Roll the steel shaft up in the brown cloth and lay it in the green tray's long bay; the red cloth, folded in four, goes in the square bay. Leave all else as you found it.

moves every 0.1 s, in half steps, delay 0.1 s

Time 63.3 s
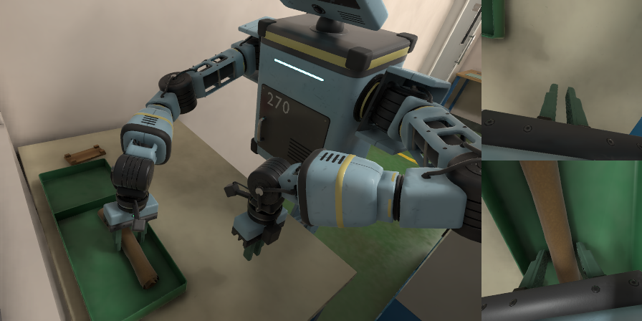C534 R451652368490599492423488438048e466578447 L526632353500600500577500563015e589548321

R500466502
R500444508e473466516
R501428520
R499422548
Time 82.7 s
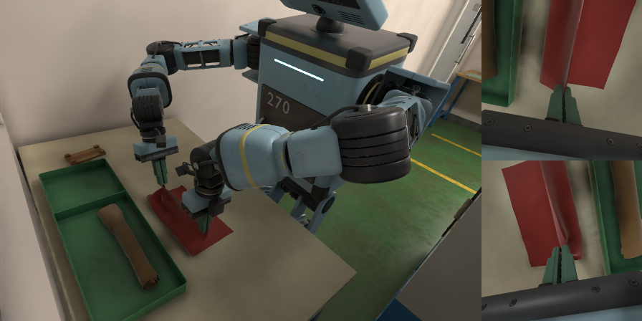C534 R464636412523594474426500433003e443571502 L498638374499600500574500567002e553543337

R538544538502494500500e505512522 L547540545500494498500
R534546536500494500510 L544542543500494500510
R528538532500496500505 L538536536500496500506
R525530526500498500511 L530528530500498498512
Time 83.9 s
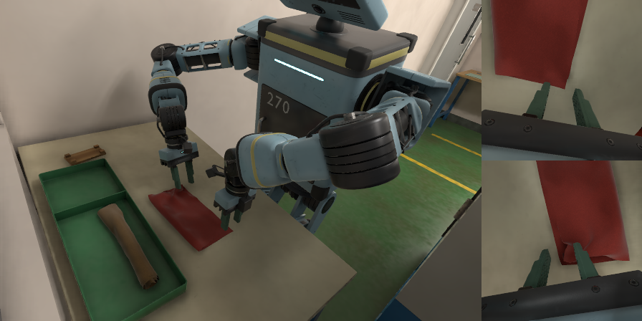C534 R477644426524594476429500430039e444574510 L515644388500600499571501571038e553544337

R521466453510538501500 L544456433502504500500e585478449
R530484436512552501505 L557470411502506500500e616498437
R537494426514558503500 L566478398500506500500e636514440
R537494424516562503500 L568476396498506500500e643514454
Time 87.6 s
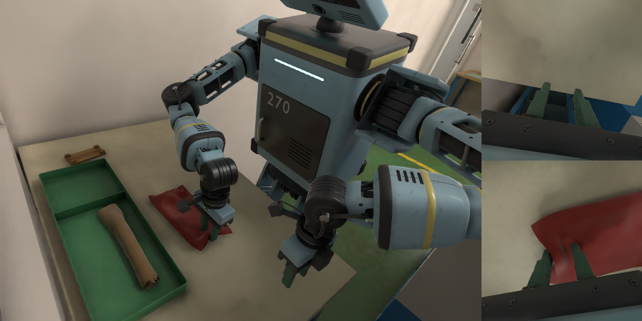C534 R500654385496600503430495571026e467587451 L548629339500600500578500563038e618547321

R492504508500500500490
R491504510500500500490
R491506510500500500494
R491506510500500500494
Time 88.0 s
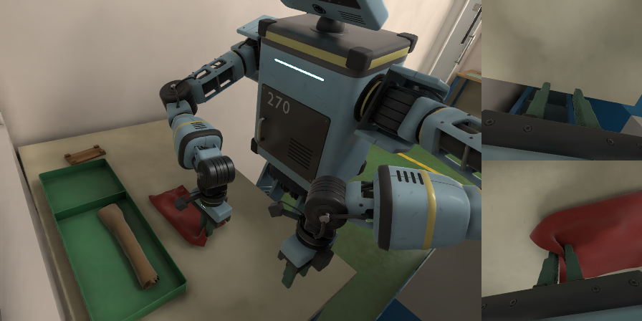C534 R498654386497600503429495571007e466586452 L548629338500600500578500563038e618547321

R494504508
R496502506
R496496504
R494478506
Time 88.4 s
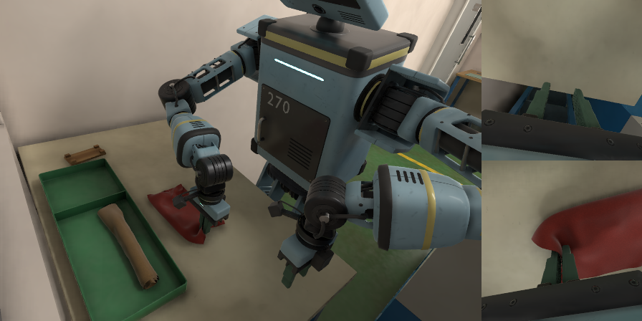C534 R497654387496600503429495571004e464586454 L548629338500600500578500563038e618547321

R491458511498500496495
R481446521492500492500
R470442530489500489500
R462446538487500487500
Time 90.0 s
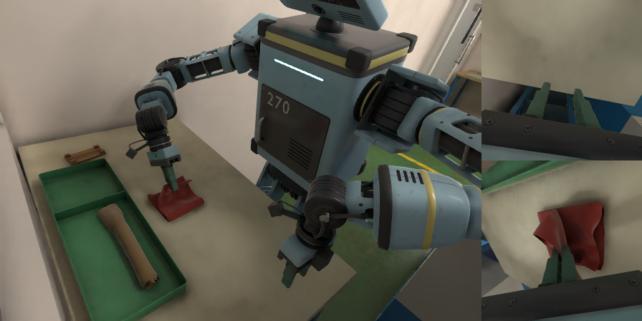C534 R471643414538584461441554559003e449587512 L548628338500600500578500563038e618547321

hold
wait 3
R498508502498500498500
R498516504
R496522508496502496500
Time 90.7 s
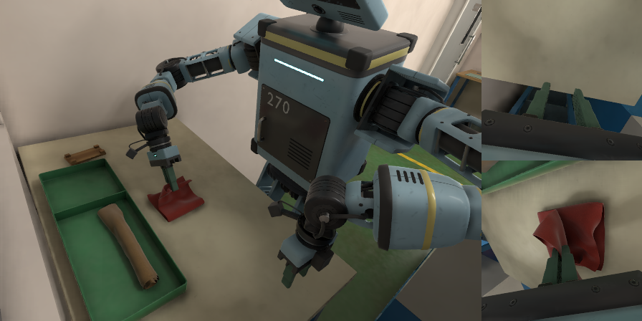C534 R471644414538584461441555559003e449587512 L548629338500600500578500563038e618547321

R494524508496502496512
R491516510
R489506509498500498514
R487500511
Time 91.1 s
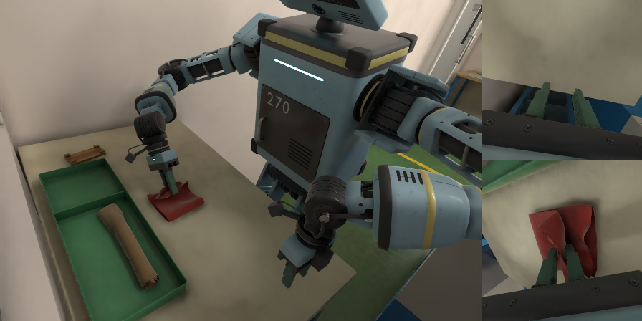C534 R469648416540582459442557559015e450589514 L548629338500600500578500563038e618547321

R487498515500500500504
R481494519
R479492523500496502500
R479486523500484506500
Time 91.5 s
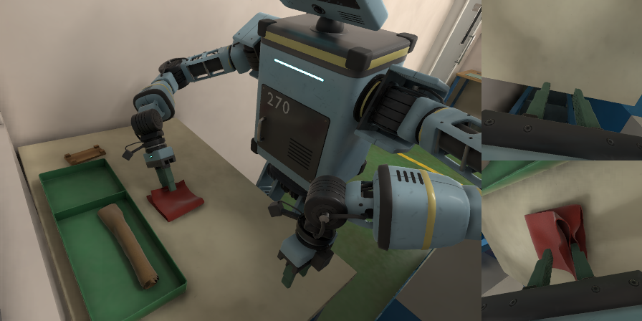C534 R465647420540582459442557558031e450587518 L548629338500600500578500563038e618547321

R485480519501472512500e490476497
R491472513501458518500
R498468508501448524500
R504472502500444526500
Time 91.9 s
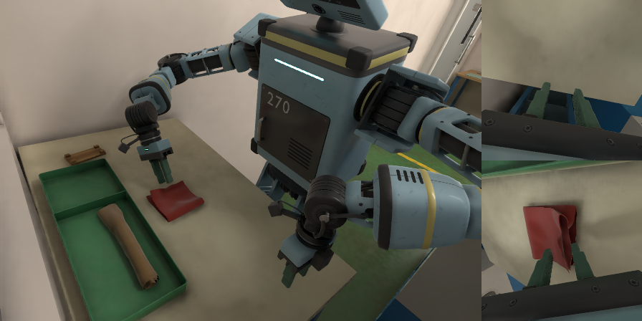C534 R463643423541585467427552545031e448583517 L548628338500600500578501563038e618547321

R512478497500442526497
R519486491500442526500
R525492487500442526500
R527496486500444526500
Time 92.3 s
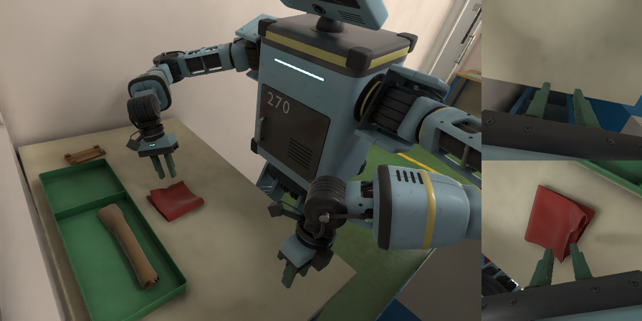C534 R465638422532594485405533503028e446580506 L548629338500600500578500563038e618547321

R527498486500444526500e493488447
R523502485501444524500e495488448
R519510485501444524500e501494450
R513520485500444526500e505498454
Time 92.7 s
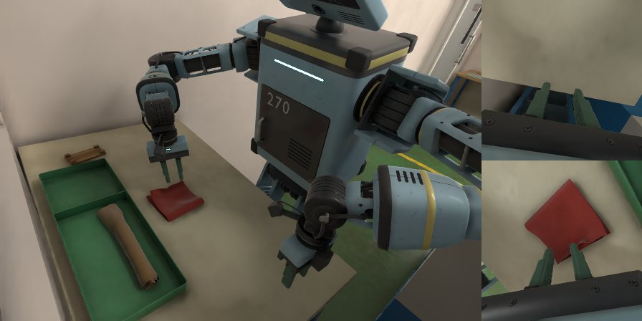C534 R470638420519598496407517467028e445579498 L548629338500600500578500563038e618547321

R511526487501448524500e504500460
R506524492501460518500
R502514494499474512500
R502506496500486506500
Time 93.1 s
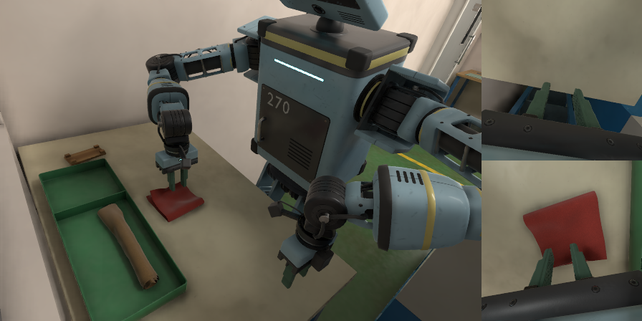C534 R473643417502600501426502432028e446579488 L548629338500600500578500563038e618547321

hold
hold
hold
R492508504498502500500
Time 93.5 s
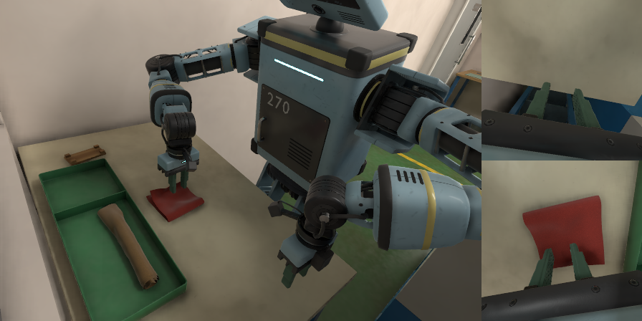C534 R473643417500600501429500430028e446579488 L548629338500600500578500563038e618547321

R484518507
R475524519
R470524524
R472528524
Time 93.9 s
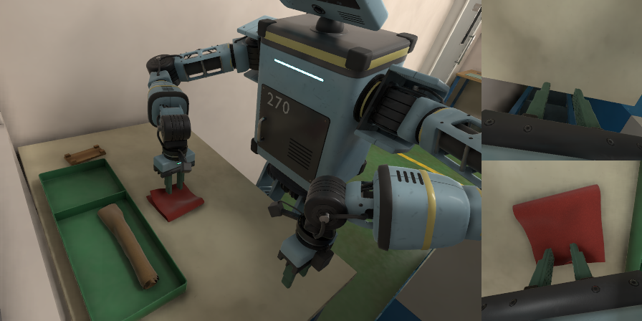C534 R469647419500600500429500430028e446580491 L548629338500600500578500563038e618547321

R481528519
R489522509500502500497
R496510504500502500496
R500486500
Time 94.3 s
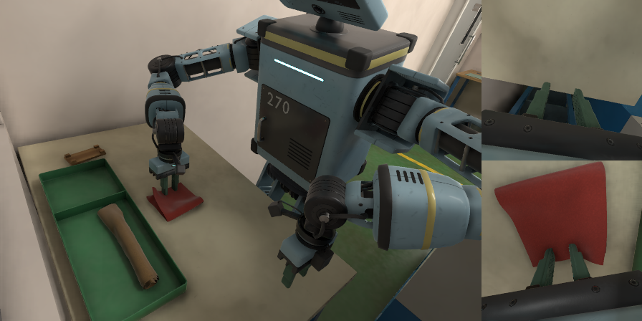C534 R465652423500600500428500431024e446581496 L548629338500600500578500563038e618547321

R500466494500500500510
R495460478502500498500
R492468459504500496516
R492484441506500494500
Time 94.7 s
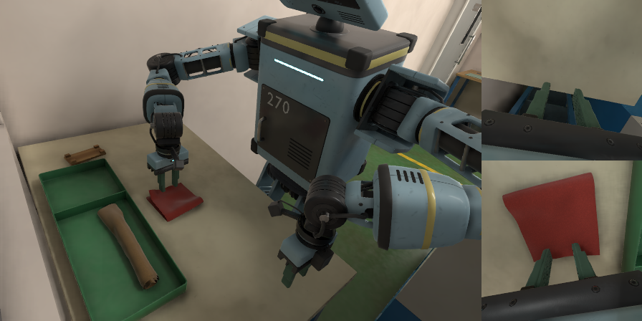C534 R465646419501600501428501431041e445579494 L548628339500600500578500563038e618547321

R490498431506498494505
R490502441504500494500
R492502461502500496500
R497500482
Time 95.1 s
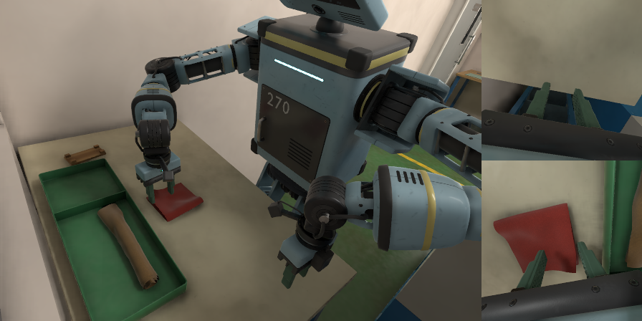C534 R462645407506600505428507431052e447579480 L548629338500600500578500563038e618547321

hold
hold
hold
R502516504
R504530508502502500500e502508500
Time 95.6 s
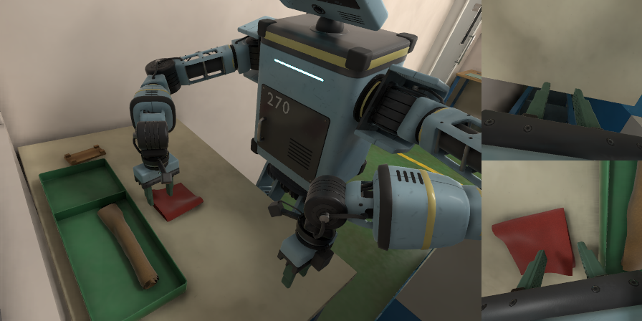C534 R462645405506600505429507430052e448579478 L548629338500600500578500563038e618547321

R506536508e504510500
R504532506
R502526504
R500518502
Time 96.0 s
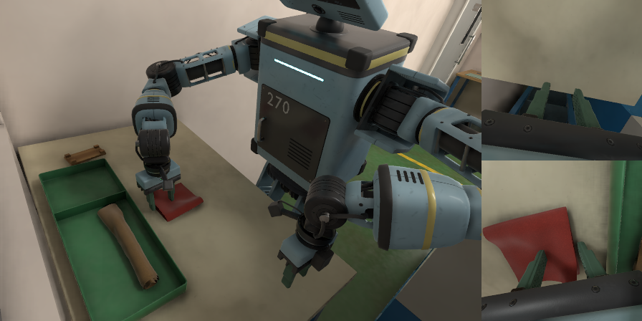C534 R463652407506600506428508431052e449581478 L548628338500600500578501563038e618547321

hold
hold
hold
R502504500
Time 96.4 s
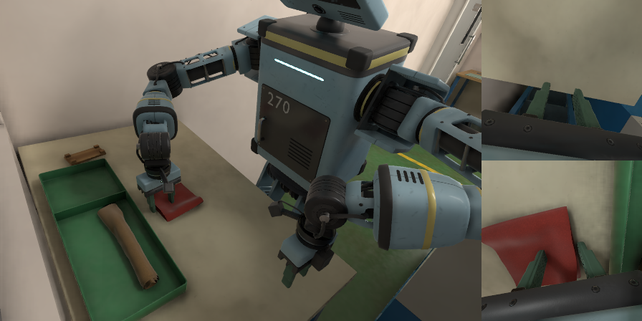C534 R463653407505600505428508431052e449582479 L548629339500600500578500563038e618547321

R504504502502500498488
R506504504
R510504509500500498490
R511504511500500500490
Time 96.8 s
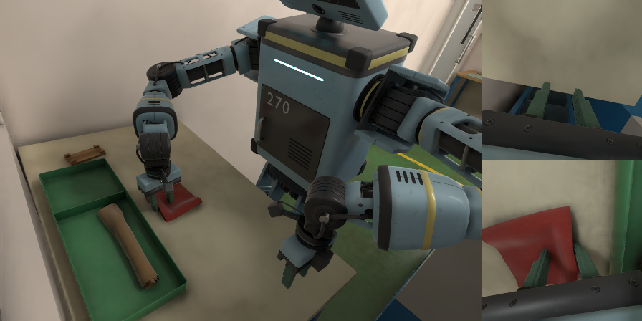C534 R464654407506600506428508431035e449582478 L548629338500600500578500563038e618547321

R511504513502500500490
R509504511502500500490
R510504509500500500490
R509504511500500498490
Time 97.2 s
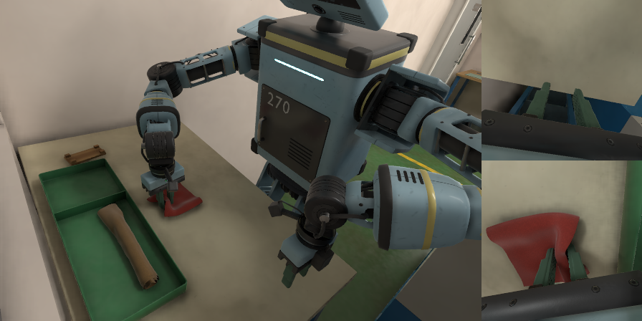C534 R466654409505600506428508431015e449582480 L548629338500600500578500563038e618547321

R507504510500500498493
R506504508500500500493
R506504506500500500494
R504498504502500500494
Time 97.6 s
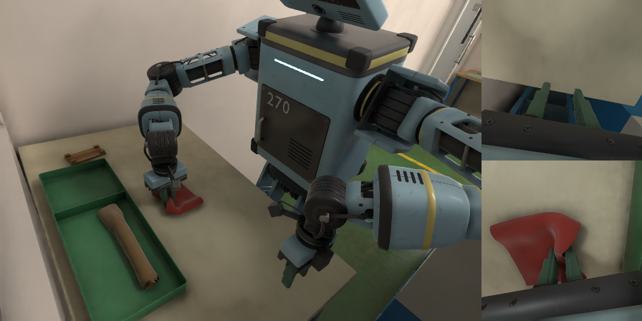C534 R467653411506600505428508431012e449583482 L548629338500600500578500563038e618547321

R502488504502500500494
R502466504
R502446506500502500500
R500432508498508500500
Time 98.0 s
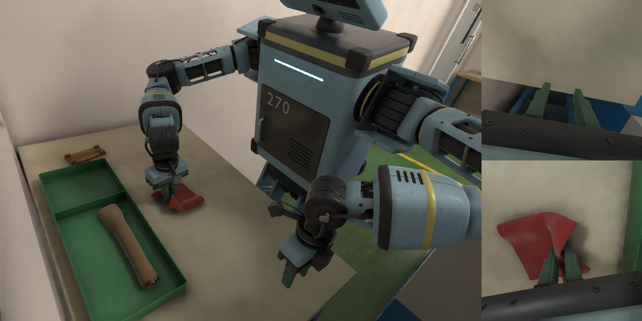C534 R468648412506600506428508431011e448581482 L548628338500600500578500563038e618547321

R493424510498516500500
R481418509498532502500e483458521
R472418504496546502500e485458523
R464418502494556502500e488464525
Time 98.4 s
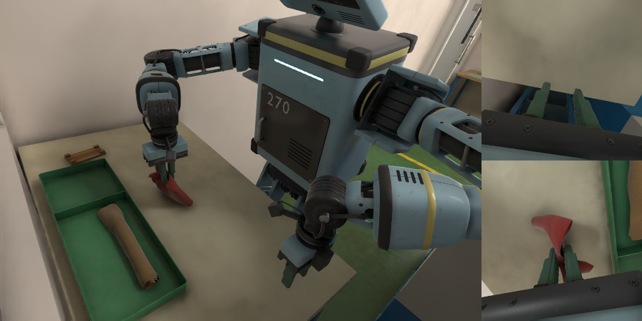C534 R465631413505600503416506446011e445574486 L548629338500600500578500563038e618547321

R458424501494560504500e490466525
R444442499494562504500
R430460494494562504500
R416480491492562504500
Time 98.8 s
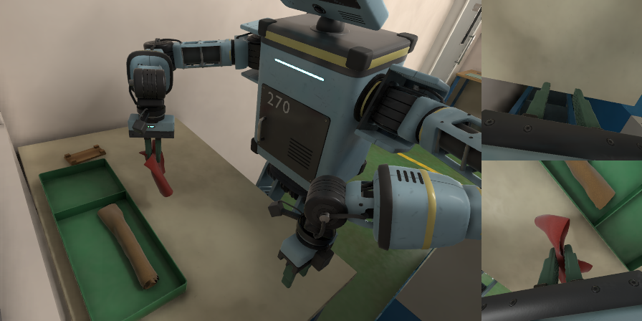C534 R454617413502600496401502489011e443567492 L548629338500600500578500563038e618547321

R409492486492562504500
R407498486492562504500
R405498486492562506500
R407504484494562506500
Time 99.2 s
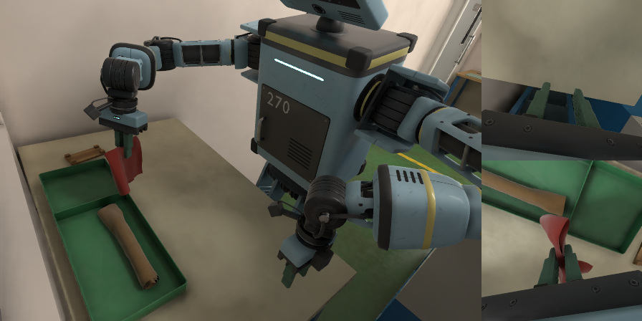C534 R434615411496599490407500536011e442566493 L548629338500600500578500563038e618547321

R411512481494562504500e501498476
R423526479492554502500e504504474
R437540484492542502500
R454550493492526500500
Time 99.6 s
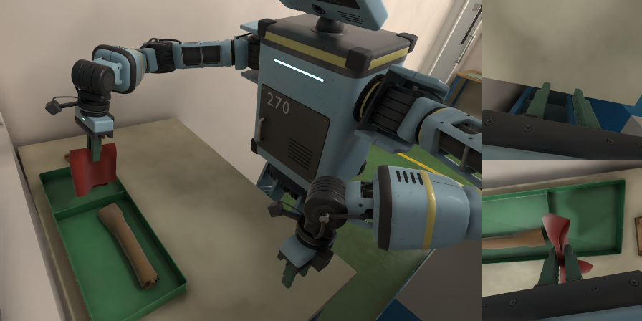C534 R414620407489599488433502574011e443567487 L548628338500600500578500563038e618547321

R470560504492510498500
R477562513490502495500
R479560519489498491500
R478554525489496491500
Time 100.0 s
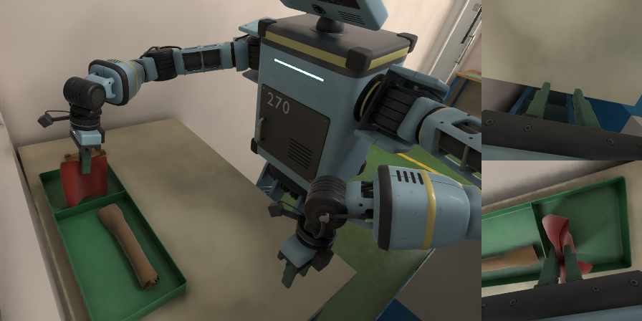C534 R409631409492598483437508577011e444572488 L548629338500600500578500563038e618547321

R478550529489496491500
R476546529489498491500
R476546527489498491500
R478540525490498493500
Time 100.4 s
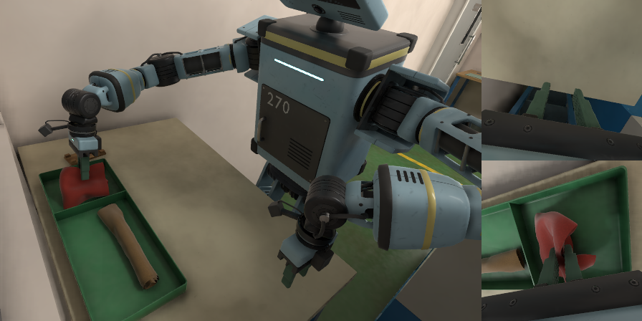C534 R404642415499597474436519574011e445578493 L548628338500600500578500563038e618547321

R483534523492498496500
R487524517494498496500
R491518511
hold
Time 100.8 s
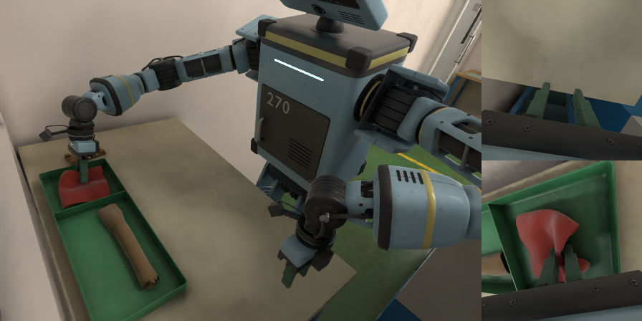C534 R400649419504595469436526572011e446582495 L548628338500600500578500563038e618547321

R500502502
hold
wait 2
R498500502500500500505
R496500504500500500510
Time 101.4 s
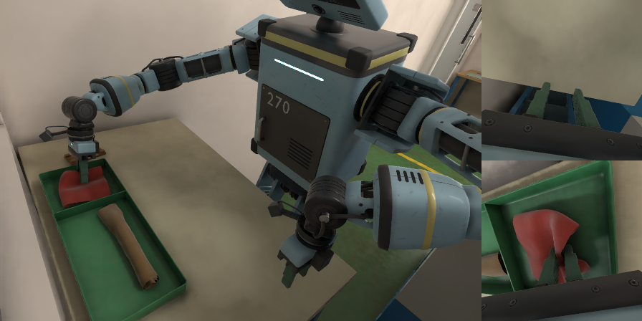C534 R400649419504595469436526572011e446582495 L548629338500600500578500563038e618547321

R492498508502502502500
R489498511504502502514
R489498513504500502500
R491496513506500504500
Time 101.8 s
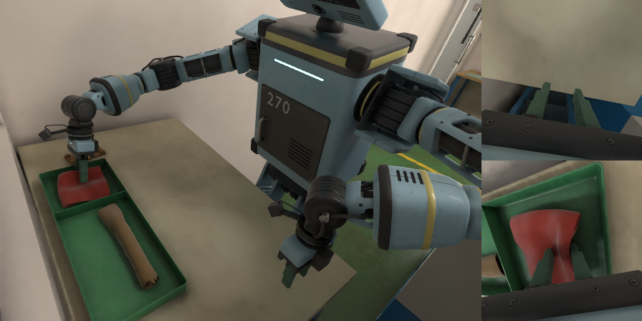C534 R399649421502595470436524573035e446582495 L548629338500600500578500563038e618547321

R491490511508502506500e494484506
R491484510510502509493
R494476506511502511500
R500474500513504511485
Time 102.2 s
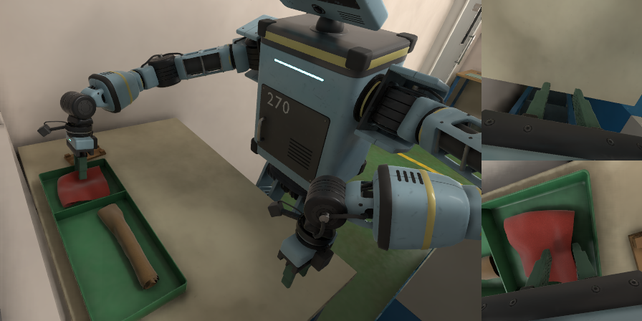C534 R397647424498597476436517575030e445579496 L548629338500600500578500563038e618547321

R504484496513504511500
R506500492513504511497
R504518492511502509500
R502530496508500504500
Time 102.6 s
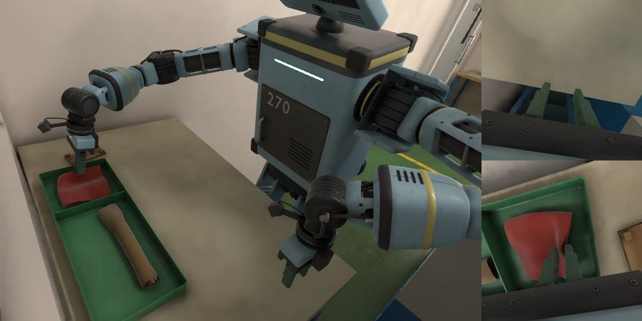C534 R397644423489598486437504577012e444577495 L548629338500600500578500563038e618547321

R502532500
R502522500500500500504
R502494500
R502462504500500500506
